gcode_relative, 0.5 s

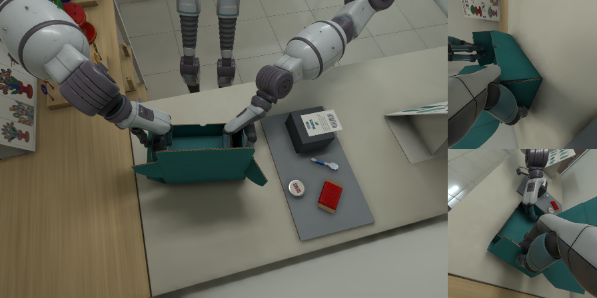R 725 -110 948, 15 -18 -97, -11 97 -19, 0, tips 22 47 152, 31 63 155, 7 65 154. L 716 152 845, 76 18 -63, -18 98 6, 3, tips 20 -46 152, 28 -70 153, 5 -70 153. Base. Camera 1036 75 1633, -40 2 -92, -4 100 4

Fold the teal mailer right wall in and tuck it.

T1 G91 G1 X-2.2 Y19.9 Z3.6 A-4.7 B-0.5 C-0.1 S0.0
T2 G91 G1 X0.0 Y0.0 Z0.0 A0.0 B0.0 C0.0 S0.2
